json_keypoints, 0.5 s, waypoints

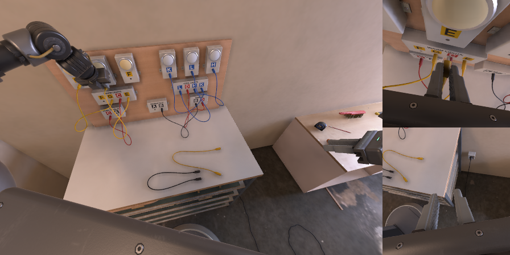R 486 -389 333, 44 48 -76, 74 -67 1, 25. L 610 540 351, 53 24 -82, 42 -91 0, 11. Base. Head 12 50. Camera 124 17 746, 63 14 -77, 21 -98 0
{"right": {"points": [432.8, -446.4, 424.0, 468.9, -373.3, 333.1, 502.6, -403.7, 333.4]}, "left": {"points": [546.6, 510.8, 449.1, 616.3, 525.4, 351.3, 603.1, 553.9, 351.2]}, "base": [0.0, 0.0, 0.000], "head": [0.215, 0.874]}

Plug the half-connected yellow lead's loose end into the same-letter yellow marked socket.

{"right": {"points": [433.7, -446.8, 423.7, 470.2, -373.7, 332.9, 503.7, -404.4, 333.0]}, "left": {"points": [547.7, 510.7, 448.5, 614.9, 530.4, 350.5, 606.6, 548.5, 350.4]}, "base": [0.1, 0.0, 0.000]}
